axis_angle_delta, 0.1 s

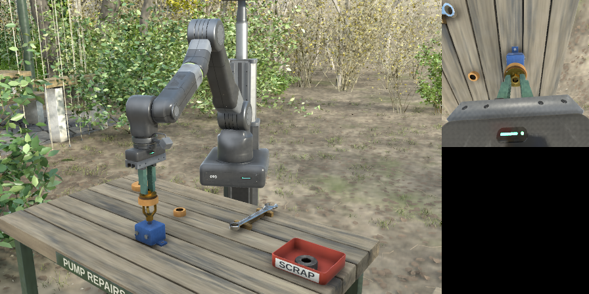R 652 -167 159, 0 0 -100, 90 -44 0, 18. Base. Camera 1723 226 570, -95 -16 -25, -17 99 -1

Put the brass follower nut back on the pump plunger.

position: 0.1 0.0 0.0; rotation: 0.00 -0.02 -1.00 27.9; gripper: 0.0
base: 0.0 0.0 0.0
